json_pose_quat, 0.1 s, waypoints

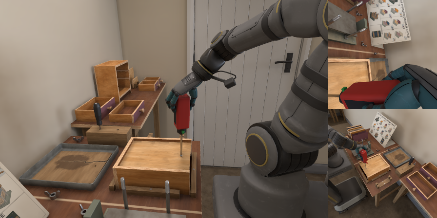R 272 -199 255, 17 -37 -91, 89 45 -2, 35, tips 20 13 104, 17 62 105, 3 61 106. Base. Camera 228 387 479, 15 -92 -36, -99 -15 -4
{"arm": {"position": [0.272, -0.199, 0.255], "rotation": [0.172, 0.513, 0.833, -0.117], "gripper": 0.035, "thumb": [0.020, 0.013, 0.104], "index": [0.017, 0.062, 0.105], "middle": [0.003, 0.061, 0.106]}, "base": [0.000, 0.000, 0.000]}

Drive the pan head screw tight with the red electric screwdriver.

{"arm": {"position": [0.272, -0.199, 0.260], "rotation": [0.174, 0.513, 0.833, -0.111], "gripper": 0.020, "thumb": [0.020, 0.045, 0.095], "index": [0.016, 0.041, 0.099], "middle": [0.003, 0.052, 0.103]}, "base": [0.000, -0.001, 0.000]}
